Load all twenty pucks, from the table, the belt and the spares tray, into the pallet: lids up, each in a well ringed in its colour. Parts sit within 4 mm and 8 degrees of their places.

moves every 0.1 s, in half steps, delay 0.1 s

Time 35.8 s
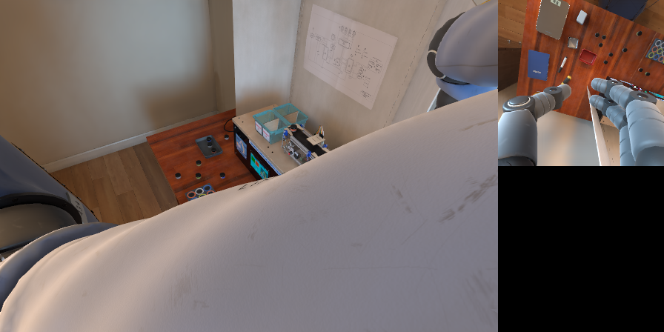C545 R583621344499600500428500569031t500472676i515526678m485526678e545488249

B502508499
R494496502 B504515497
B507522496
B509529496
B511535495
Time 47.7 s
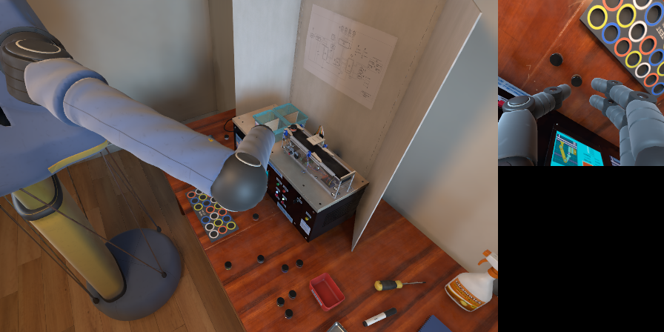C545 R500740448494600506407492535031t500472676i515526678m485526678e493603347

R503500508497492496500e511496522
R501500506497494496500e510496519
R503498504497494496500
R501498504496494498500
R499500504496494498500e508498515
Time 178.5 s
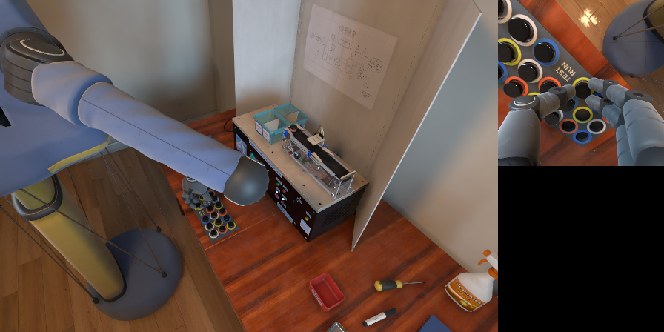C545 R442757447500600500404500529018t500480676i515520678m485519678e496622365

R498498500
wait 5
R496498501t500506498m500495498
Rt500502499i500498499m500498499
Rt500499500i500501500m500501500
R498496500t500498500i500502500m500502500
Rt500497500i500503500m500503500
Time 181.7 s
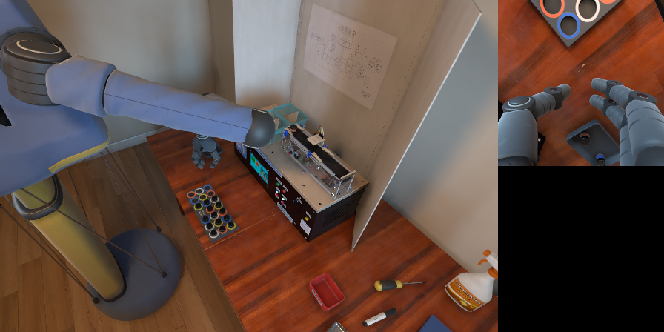C545 R447747505500600499402500519031t500473676i515526678m485526678e504624419

R507496608e489498587
R507496608502496498500
R507496608502494498500
R505502601
R506506597502496498500
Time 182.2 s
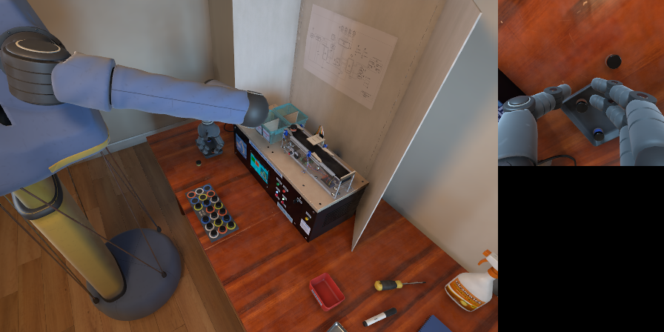C545 R450747534499600499401500514031t500473676i515526678m485526678e500624443

R503516571502496498500
R501524540
R498520514
hold
hold
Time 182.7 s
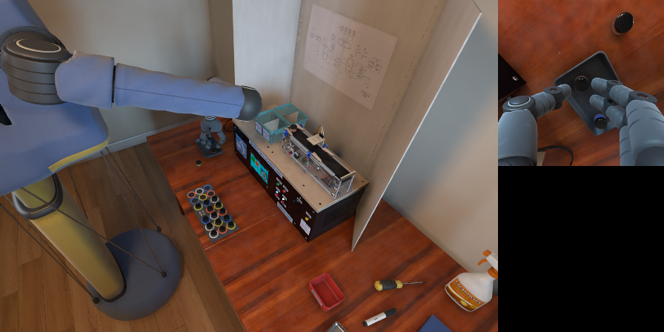C545 R451752547500600500401500512031t500473676i515526678m485526678e495627456

R498496500500500500500
hold
R500502500
R500514498t500503499i500498499m500497499
R501526496t500500501i500500501m500499500
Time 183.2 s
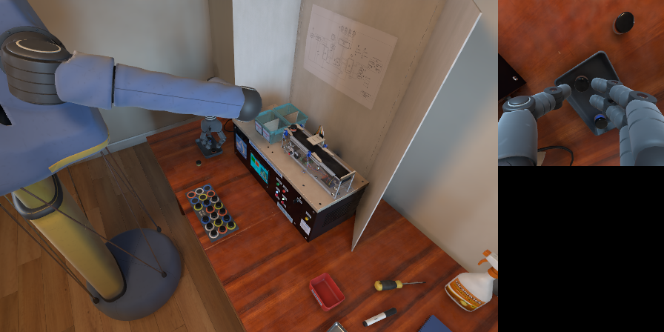C545 R451753547500600500401500512031t500473676i515526678m485526678e495627456

R498528498t500502500i500498500m500498500
R498524500t500505499i500496499m500496499
Rt500501500i500499500m500500501
R496502499t500503500i500498500m500498500
Rt500498501i500501501m500501501e502494502
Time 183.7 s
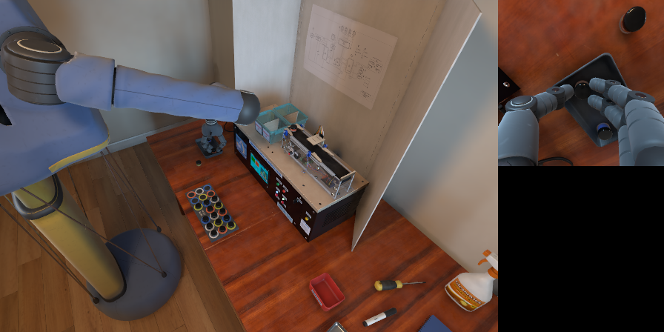C545 R452758546500600500401500512025t500476676i515523678m485523678e494631456

hold
hold
Rt500505500i500495500m500495500
hold
Rt500505500i500495500m500494500
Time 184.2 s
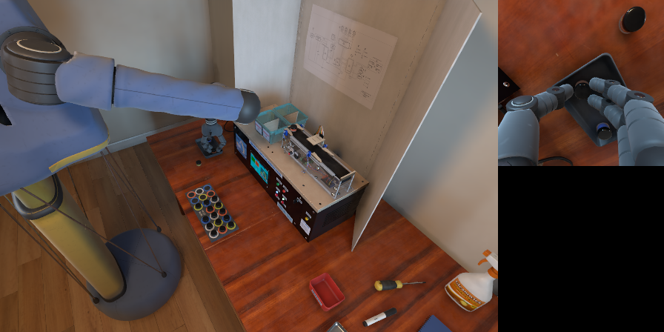C545 R451758546500600500401500512022t500477677i515521678m485522678e494630456

Rt500501499i500499499m500498499
Rt500504498i500497498m500497498
Rt500507497i500495498m500495498
R498492500t500509497i500494498m500494498
R498476500
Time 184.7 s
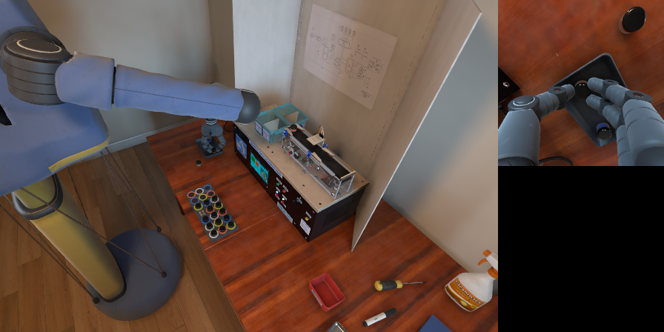C545 R451758546500600500401500512019t500479676i515520678m485520678e494630456

R500458488500502500500
R501444460500504500500
R501444430500504500500
R502466405500504500500
R501488393498506500500
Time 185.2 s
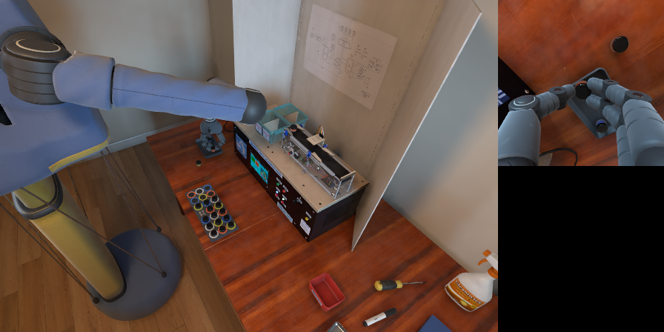C545 R452747536500600501401500515018t500479676i515519678m485520678e499625448

R502498389498506500500e520494404
R502500391498506500500e518490404
R502500389
R500500391498504502500
R502498391500506502500
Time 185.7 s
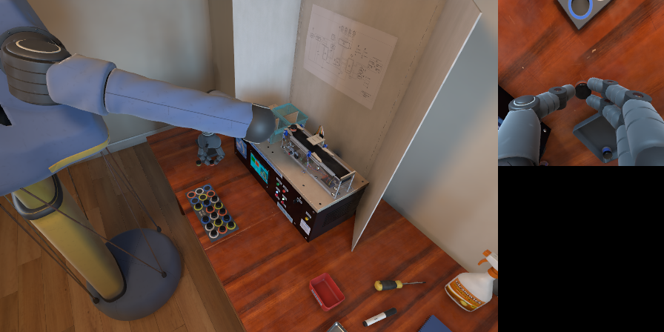C545 R453747507500600500402500519018t500480676i515519678m485520678e504622423

R504498392500506500500
R502498389498506500500e500484389
R502500391498506500500e494484390
R501504393e488486388
R502512407500504500500e484490399
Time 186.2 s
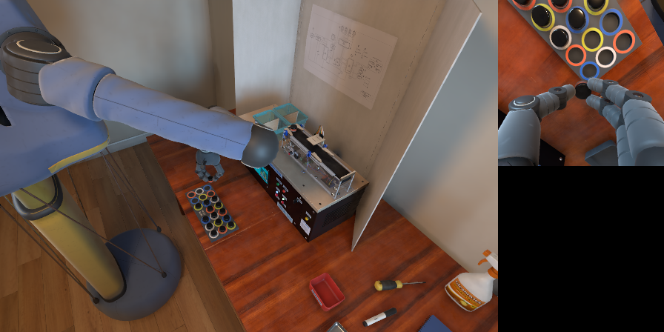C545 R454747478500600500403500525018t500480676i515519678m485520678e504620394

R501522444
R500524472
R499514492
R498502500
hold
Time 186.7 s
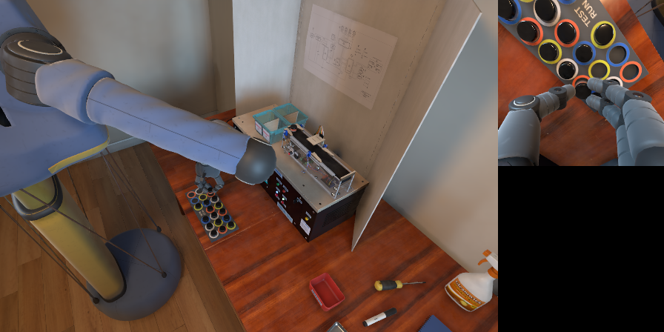C545 R455752467500600500403500526018t500480676i515519678m485520678e501620380

hold
hold
R498498500
R498502500
R498506500
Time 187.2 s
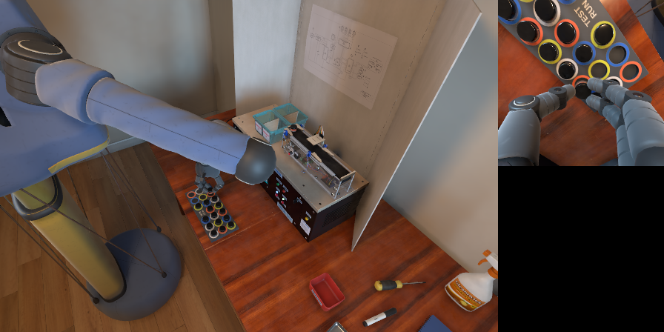C545 R455752467500600500403500526018t500480676i515519678m485520678e501620380

R498508502
R498508502
R498508500
R496510499
R496510499
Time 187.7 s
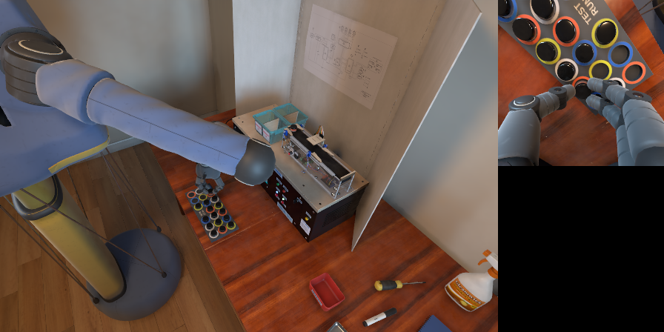C545 R455755467500600500403500526018t500480676i515519678m485520678e501621380

R498508500
R498508500
R498506500
hold
R498498500
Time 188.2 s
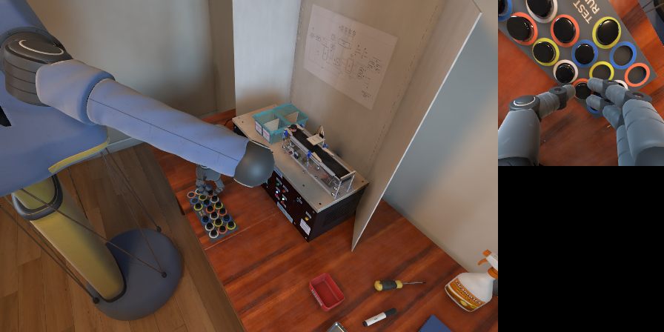C545 R455757467500600500403500526018t500480676i515519678m485520678e500623380

hold
R498498502
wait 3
Rt500504499i500497500m500496499
Rt500501500i500499500m500499500
Rt500499500i500501500m500501500
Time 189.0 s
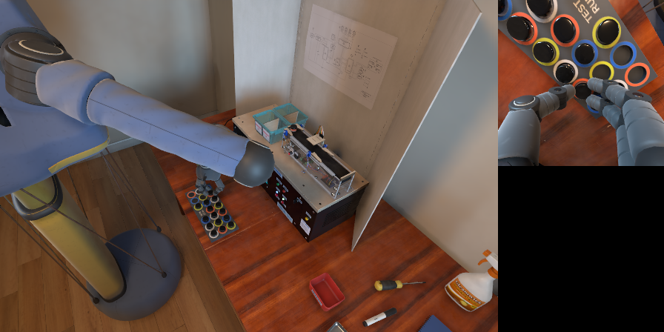C545 R455757467500600500403500526018t500479676i515520678m485520678e500623380

Rt500497500i500503500m500503500
Rt500496500i500504500m500504500
Rt500496500i500504500m500504500
Ri500504500m500504500
Rt500497500i500504500
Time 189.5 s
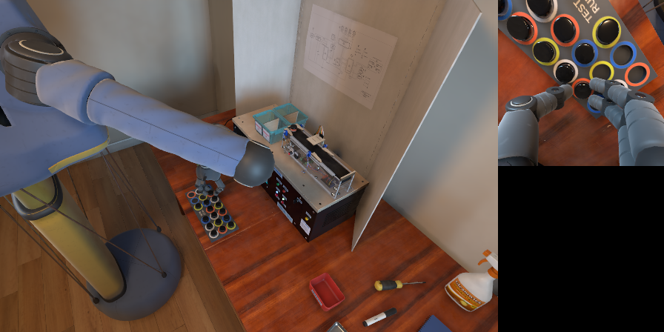C545 R455757467500600500403500526027t500475676i515524678m485525678e500623380

Rm500503500
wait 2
R498496500
R496488501
R496470503i500499500m500499500
R490456519
R478452550
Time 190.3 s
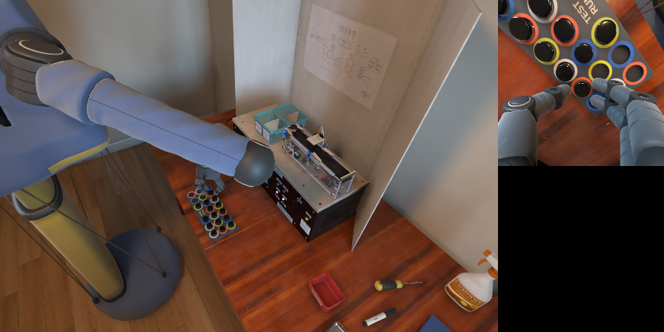C545 R454755467500600500403500526032t500473676i515526678m485527678e501622380

R466458580
R459476602e513512617
R456492605e508516624
R454498607
R454498605
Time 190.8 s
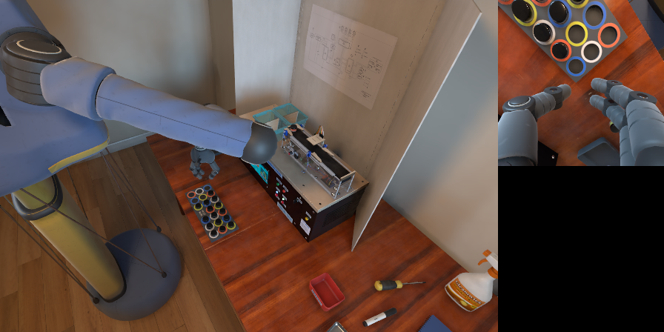C545 R447747487500600500403500526031t500473676i515526678m485526678e504623404

R455496605e489516618
R455500605e491488632
R457506603e488484626
R465516584e480504592
R475526551e482520548
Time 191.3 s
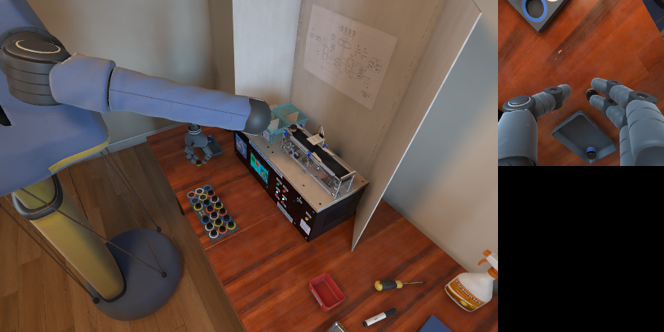C545 R436748515500600500403500526031t500473676i515526678m485526678e501624438

R489526521
R496514503
R498502500
hold
hold
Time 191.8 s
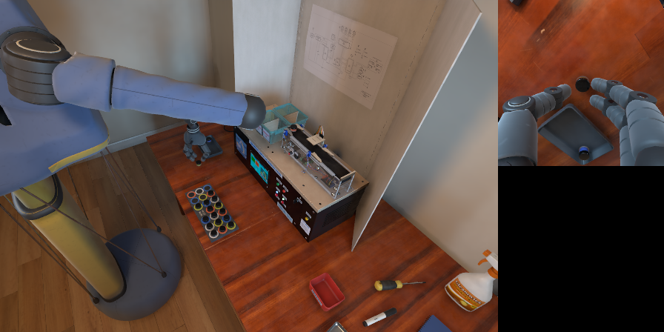C545 R433753522500600500403500526031t500473676i515526678m485526678e498628445

R498510500
R496522499
R496530498
R498526500
R498516500
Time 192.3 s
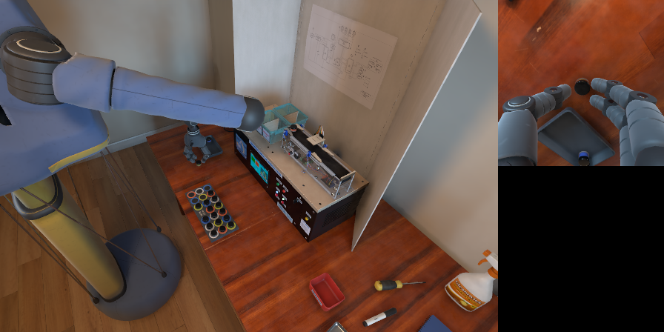C545 R433757522500600500403500526031t500473676i515526678m485526678e497630445

hold
hold
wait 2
Rt500503500i500497500m500496500
Rt500511500i500489500m500489500
Rt500502500i500499500m500499500
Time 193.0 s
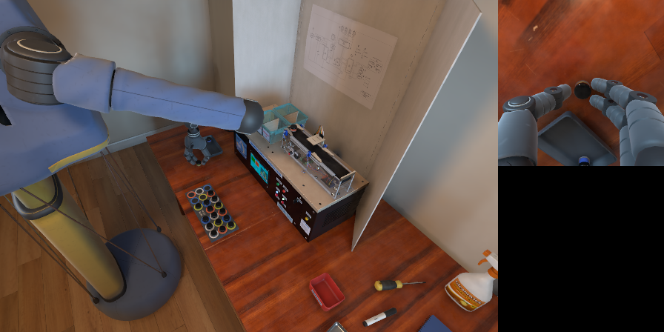C545 R433760522500600500403500526030t500473676i515525678m485525678e497632445

Rt500501500i500499500m500498500
Rt500502499i500499499m500498499
Rt500506498i500495499m500495499
Rt500509497i500493498m500493498
hold
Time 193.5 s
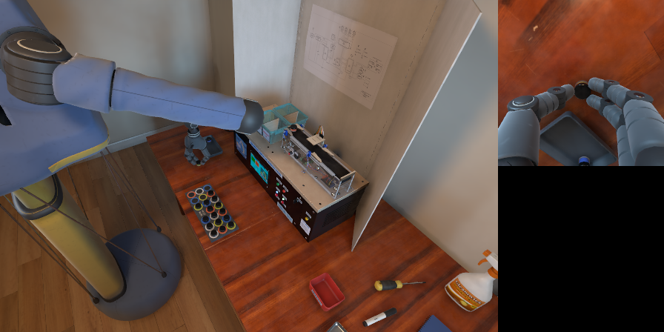C545 R433760522500600500403500526020t500478676i515521678m485521678e497632445

R498496500t500507498
R498482500
R499464496
R503446478
R506438454e528458455
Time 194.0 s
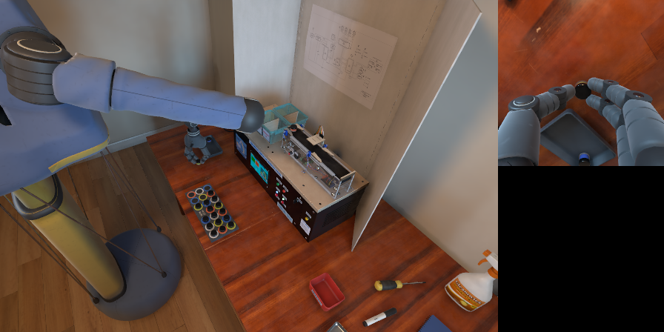C545 R433756521500600500403500526018t500479676i515520678m485520678e498630444

R511454427e527466433
R517476409e523478410
R519494400498502502500e519486396
R519498400e513488393
R519500398e510488388
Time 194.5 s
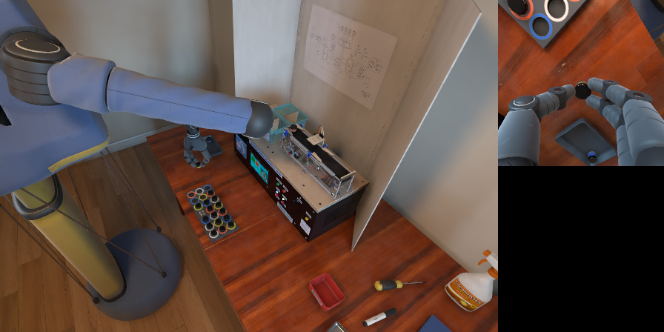C545 R437747502500600501404500526018t500479676i515520678m485520678e504623426

R519498400e506486386
R519498400500502500500e501482383
R519500398
R518504404
R517510411
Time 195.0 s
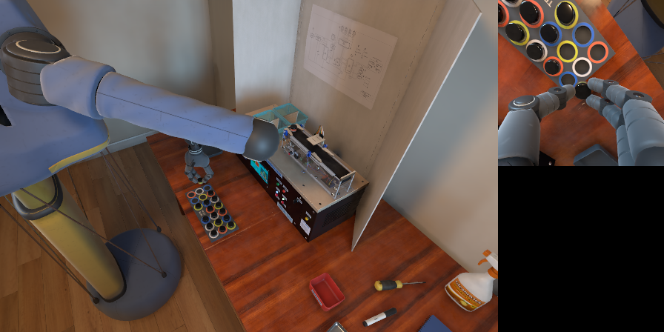C545 R443747475500600500404500527018t500479676i515520678m485520678e505619396

R511520441
R504526470
R501516492
hold
hold
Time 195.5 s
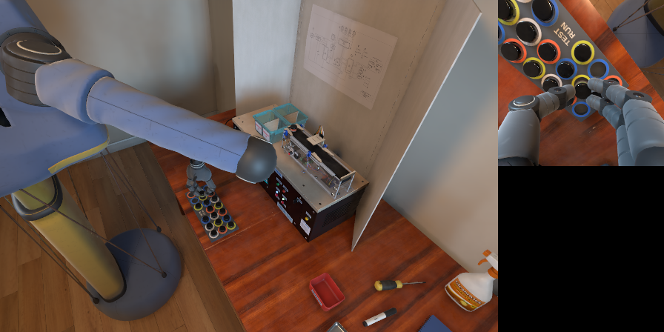C545 R446752462499600500404499527018t500479676i515520678m485520678e502619380

R496498499
hold
hold
hold
R498500502
R498504500
